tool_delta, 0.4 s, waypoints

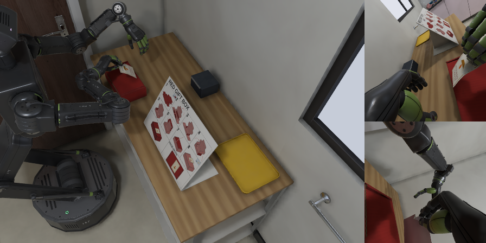R -307 1020 1145, 69 58 43, 1 -61 79, 0, tips 15 43 124, 21 52 125, 4 54 125, -12 48 121, -27 51 109. L -219 1015 1271, 5 100 -5, -77 7 64, 60, tips 15 -9 124, 21 -84 125, 4 -85 125, -13 -85 121, -28 -87 109. Base. Camera 1188, 2 79 61, 100 -3 0

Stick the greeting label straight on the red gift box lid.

R504492507498500475500t501508498i499493497m500497498r500500500l500500500 L500500500500500500501t500500500i500500500m500500500r500500500l500500500 B500500500
